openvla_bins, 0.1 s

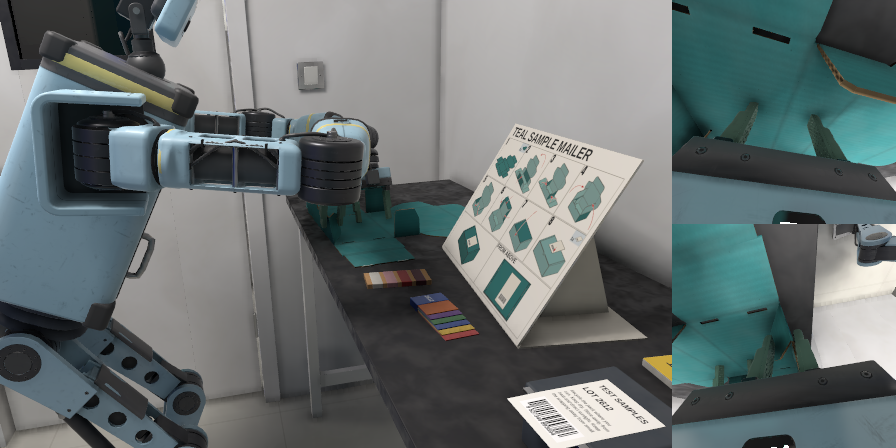R -10 -8 1206, -5 76 64, -96 13 -23, 27. L 97 -20 1352, 14 99 -5, 96 -12 25, 70. Base. Camera 1235, -5 -95 -30

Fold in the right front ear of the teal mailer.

128 128 128 128 128 128 75 128 128 128 128 128 128 163 128 128 128
